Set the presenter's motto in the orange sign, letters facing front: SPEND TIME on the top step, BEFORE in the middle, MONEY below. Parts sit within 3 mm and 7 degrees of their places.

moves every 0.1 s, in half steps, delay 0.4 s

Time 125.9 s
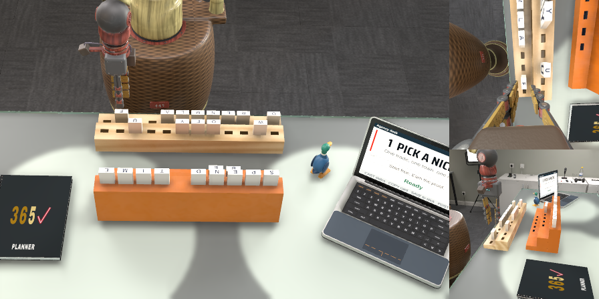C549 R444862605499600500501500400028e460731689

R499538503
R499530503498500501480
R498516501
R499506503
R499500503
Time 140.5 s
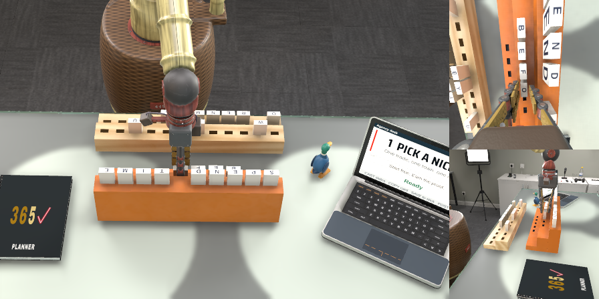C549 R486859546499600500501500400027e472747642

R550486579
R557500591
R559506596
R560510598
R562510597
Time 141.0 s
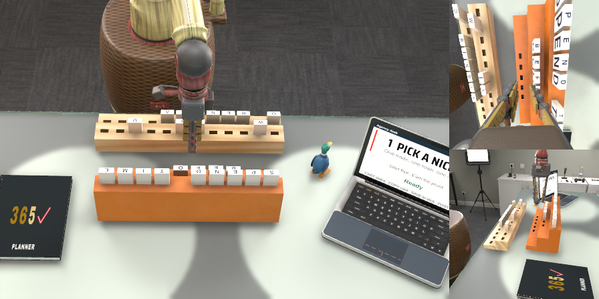C549 R496848560499600500501500400028e474739656

R562512597
R561514595
R556520589
R550526581
R540530566
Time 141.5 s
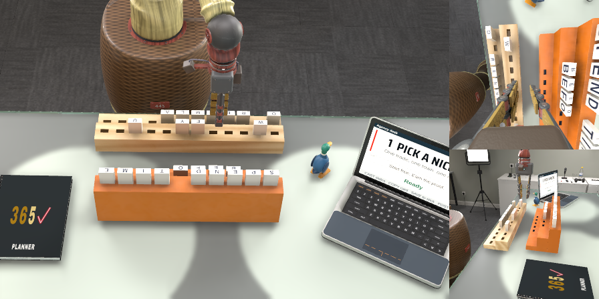C549 R511851582499600499501499400028e476734669

R530528548
R518526531
R511522519
R502512510
R498502505
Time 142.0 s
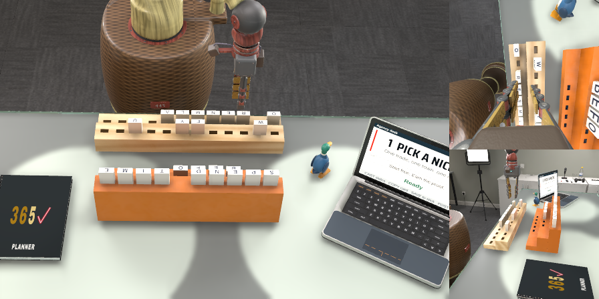C549 R525857603499600499501499400028e478733679

hold
hold
R498506501
R498518501
R498532501
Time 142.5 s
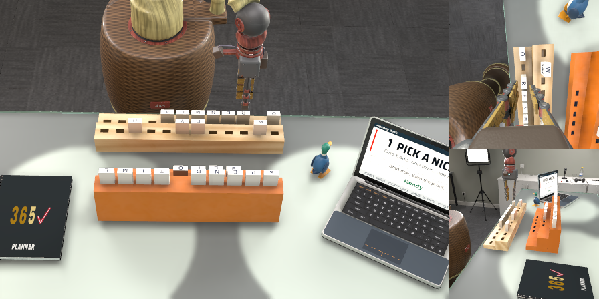C549 R528862606499600500501500400028e479733679

R497540503
R497544503
R497542503498500501495
R497534503
R498524501499500498480
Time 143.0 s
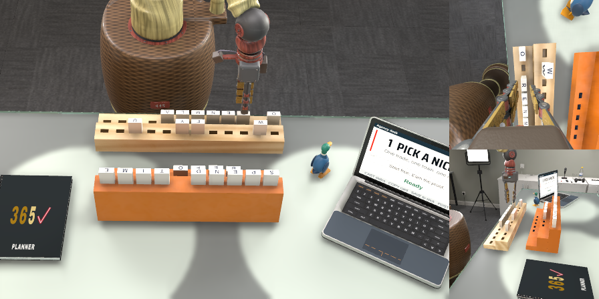C549 R528868606499600500501500400028e481735676

R498512501
hold
hold
R497484503
R497466503
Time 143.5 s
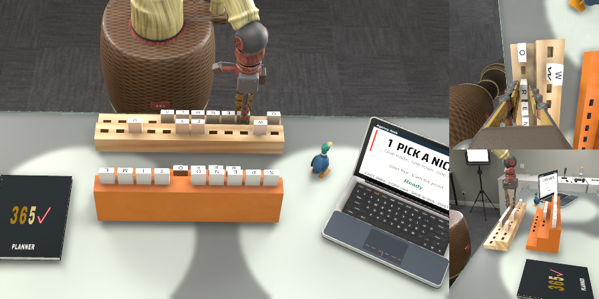C549 R528877606499600500501500400016e484738672

R498442501
R496426502
R491414493
R482408484
R472412471
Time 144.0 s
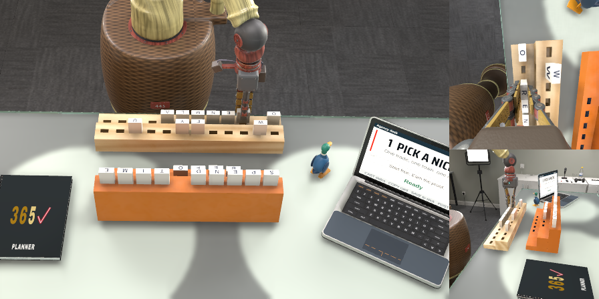C549 R528871606500600500501500400015e482736675

R462420458
R449432444
R441442434
R436454428
R432464425
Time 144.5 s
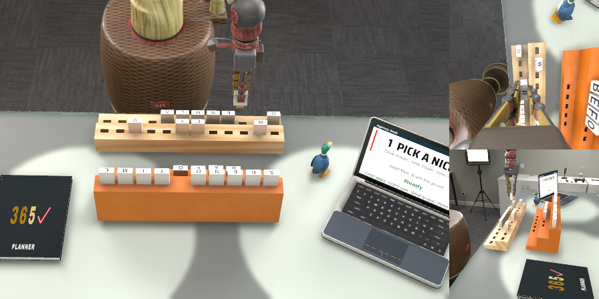C549 R522849600500600500501500400015e475731681

R429474422
R428482420
R426490421
R425496419
R425498417
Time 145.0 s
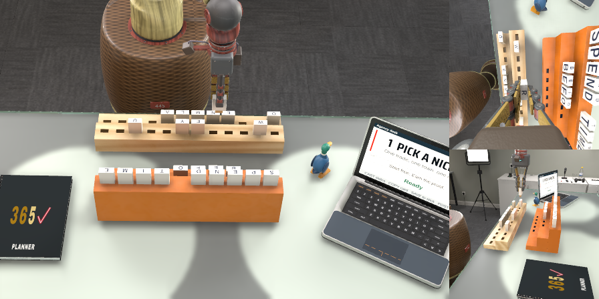C549 R506838581500600500501500400015e473732674

R427502418
R433510427
R442522436
R452540451
R464554463
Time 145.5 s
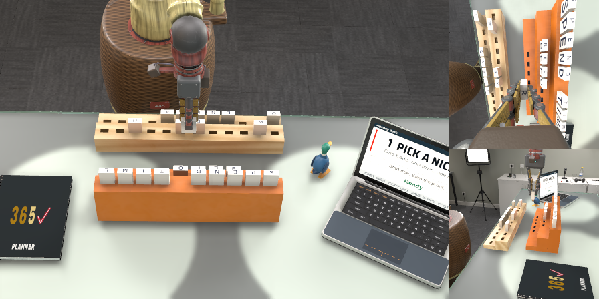C549 R489838561500600501501501400015e471735662

R477562477
R486560489
R495550498
R499538503
R500520504
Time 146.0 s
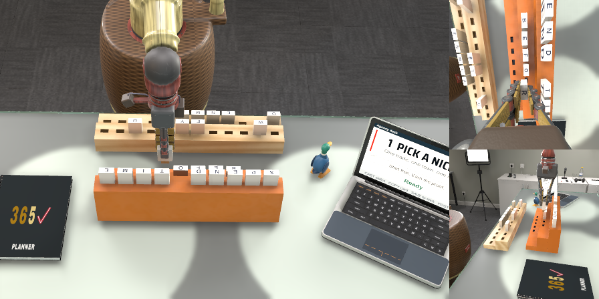C549 R475849546499600501501501400015e467743645

hold
hold
R497506503
R499516503
R498520501
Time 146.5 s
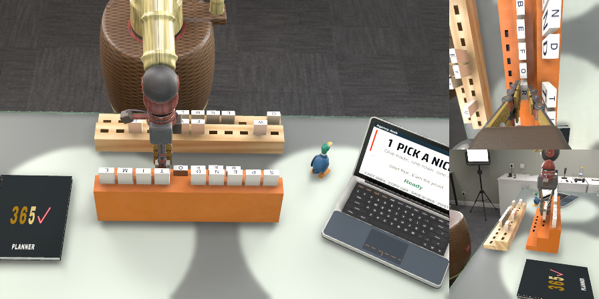C549 R475858546499600500501500400015e468746643

R498518501
R497520503
R497522503
R496518502
R496510502
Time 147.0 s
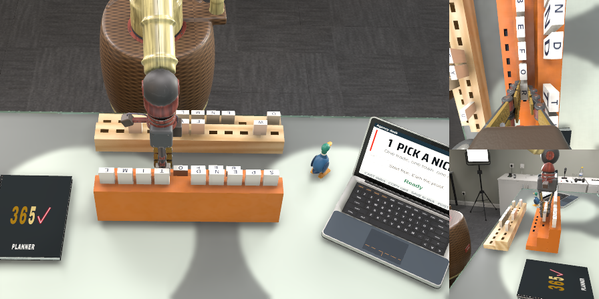C549 R475862546499600500501500400015e468747641

R496504502
R497498503
R497496503
hold
hold
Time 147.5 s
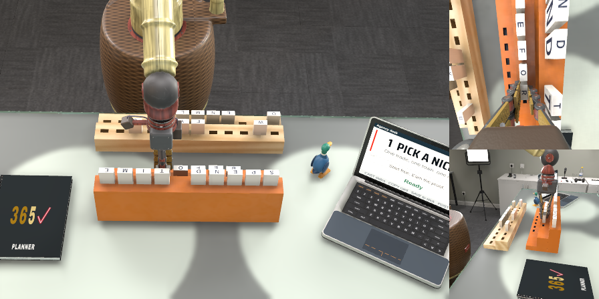C549 R475863546499600500501500400015e468748640

R497496503500500500510
R497496503500500500506
hold
hold
hold
R498496501
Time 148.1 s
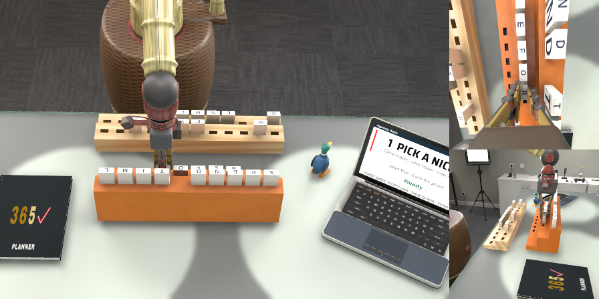C549 R475863546499600500501500400015e468747641

R498488501500500500507
R499476503
R500460504
R500450511
R504446520
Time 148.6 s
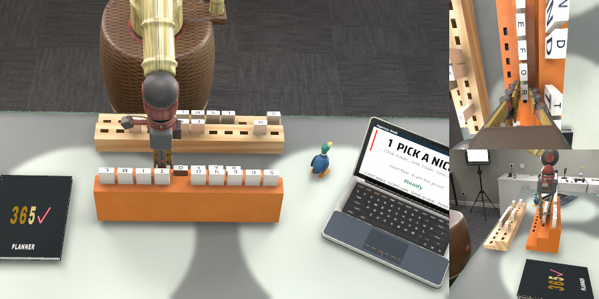C549 R475863546499600500501500400021e468747641

R513448534
R519458548
R526474565500500500500
R532492578
R538504586
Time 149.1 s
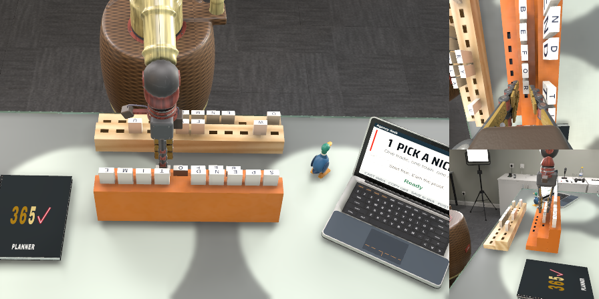C549 R476854548499600500501500400027e468744646

R539514590
R538516592
R536520589
R533526580
R526530565
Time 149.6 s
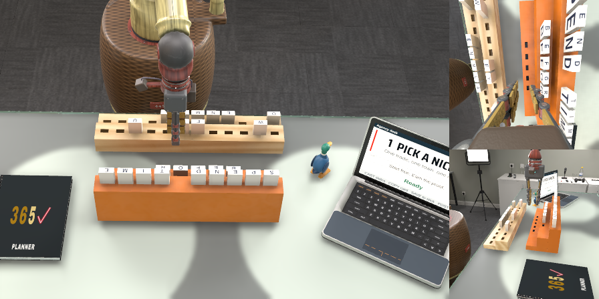C549 R485850567499600499501499400028e470735664

R521532552
R513528536
R506524524
R501516513
hold
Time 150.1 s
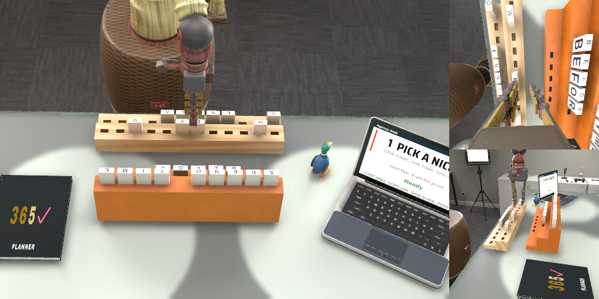C549 R494857587499600499501499400028e471733675

hold
hold
R499508503
R499518503
R497522503
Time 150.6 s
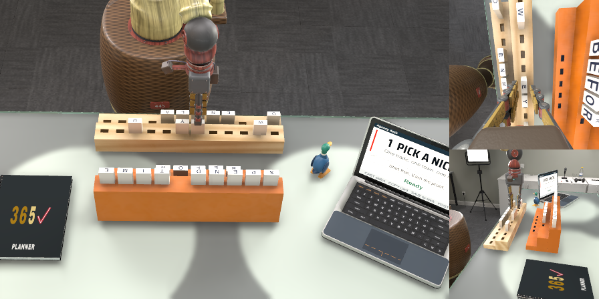C549 R496862591499600500501500400028e471733675

R496520502500500500495
R496520502
R498520501500500500480
R498512501
R498504501
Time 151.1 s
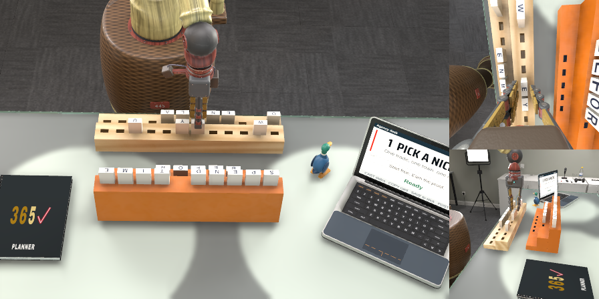C549 R496866591499600500501500400028e472735673

R497498503
hold
hold
hold
hold
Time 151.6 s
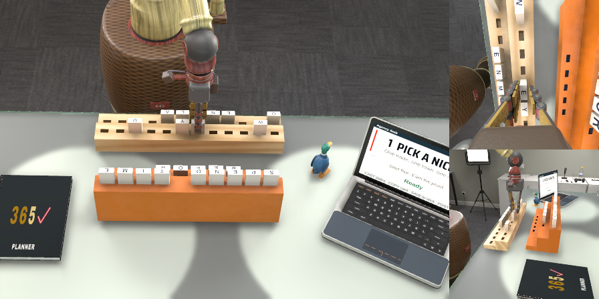C549 R496870591499600500501500400016e473736671

hold
R499482503
R499466503
R497446503
R496432502
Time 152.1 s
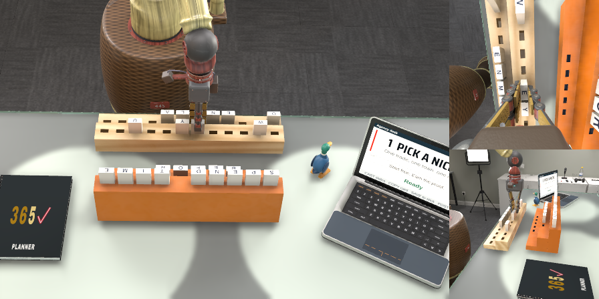C549 R496870591499600500501500400015e473736671

R491420493
R484420483
R475428467500500500500
R467442453
R454460439
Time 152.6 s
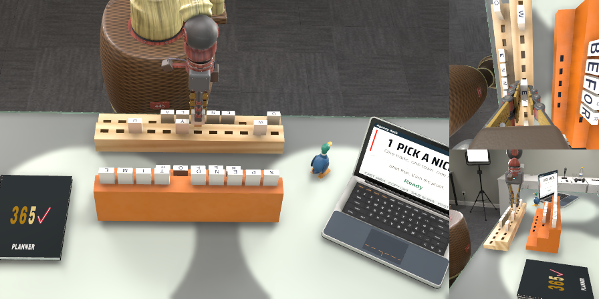C549 R496856590499600500501500400015e470732677

R444472426
R439482420
R437484416
R438484418
R441486419
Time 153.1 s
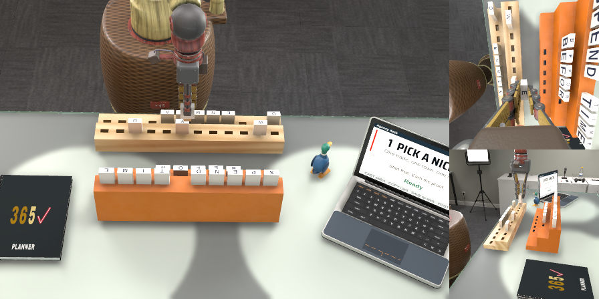C549 R488843579499600500501500400015e469732675

R444496426
R451512436
R461532450
R471548464
R482556479
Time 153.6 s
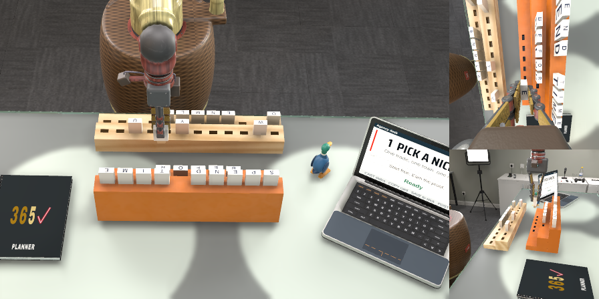C549 R471840555499600501501501400015e465738655

R492556492
R497548499
R499538503
R499518503
R499504503
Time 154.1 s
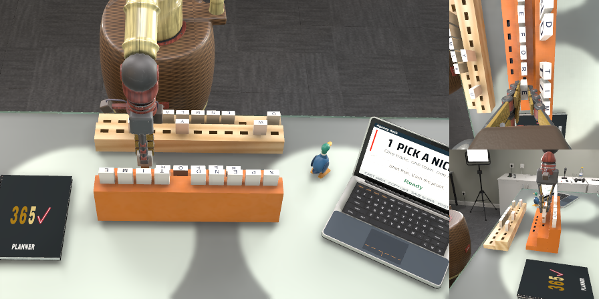C549 R464851545499600500501500400015e463743645

hold
hold
hold
R499506503
R499516503
R499520503
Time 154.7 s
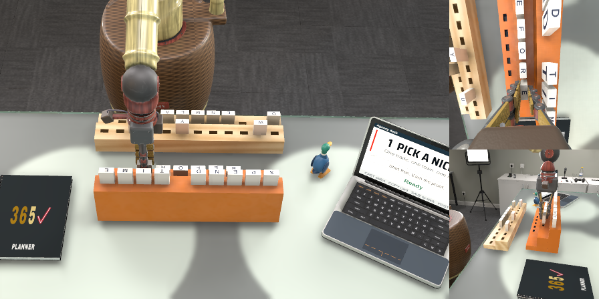C549 R464858546499600500501500400015e463746643

R499518503
R497520503
R497524503
R497518503
hold
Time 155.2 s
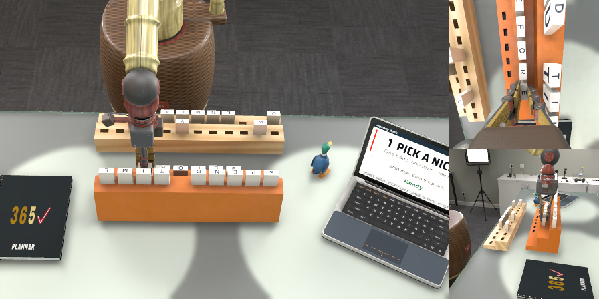C549 R464862546499600500501500400015e463747641

R497504503
R497498503
R497496503
hold
hold
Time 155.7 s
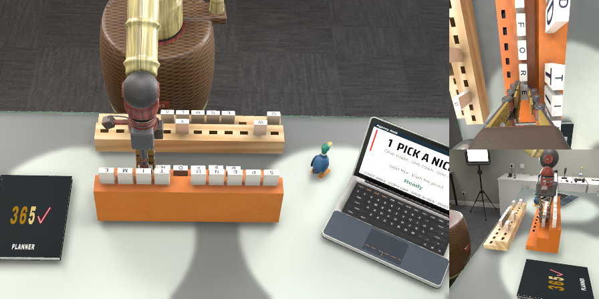C549 R464864546499600500501500400015e463748641

R497496503499500498510
R497496503500500500506
hold
hold
hold
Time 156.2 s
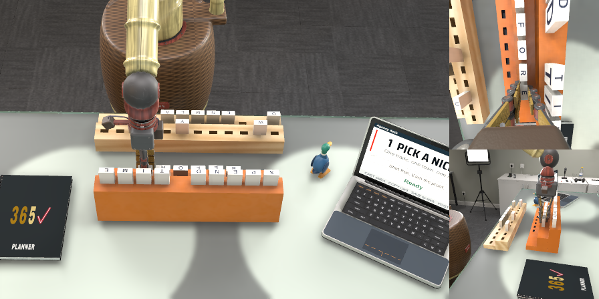C549 R464863546499600500501500400015e463747641

hold
R499488503500500500507
R501474502
R502456504
R502444510
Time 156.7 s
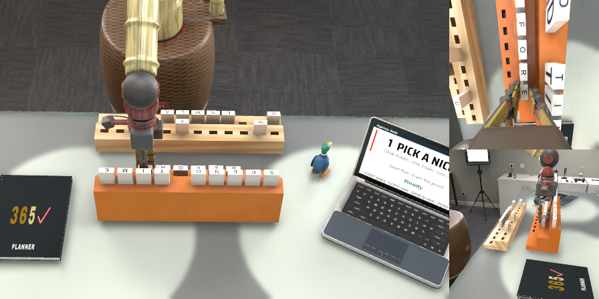C549 R464863546499600500501500400021e463747641

R507438521
R515438535
R525450552
R532470569
R540490583
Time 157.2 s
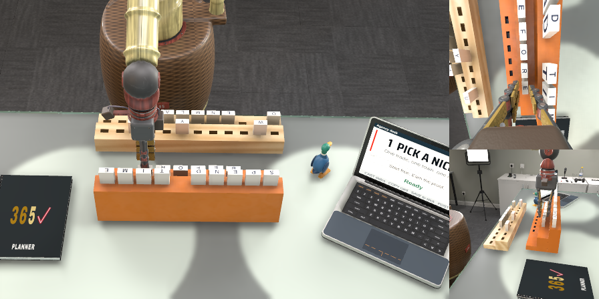C549 R465853547499600500501500400028e464743646

R547504593
R548514601
R549516603
R548516601
R548516601
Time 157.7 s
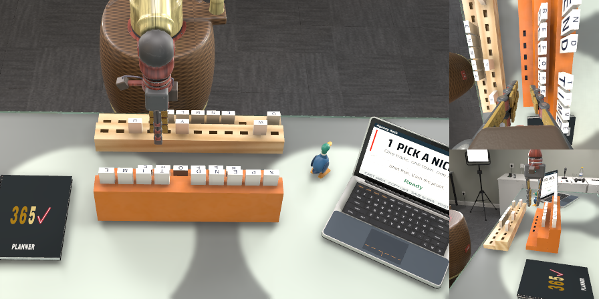C549 R475847565499600499501499400028e466735663

R546520596
R543528588
R536532574
R528532560
R518528542
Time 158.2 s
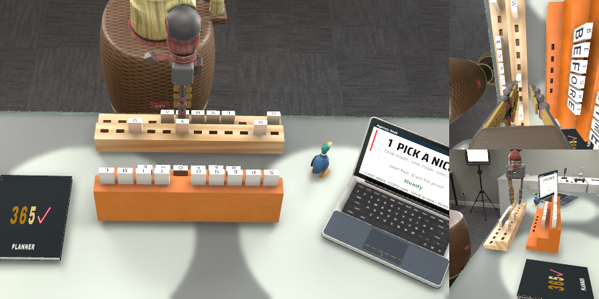C549 R487851589499600499501499400028e468731678

R509526526
R504518514
hold
hold
R497496503
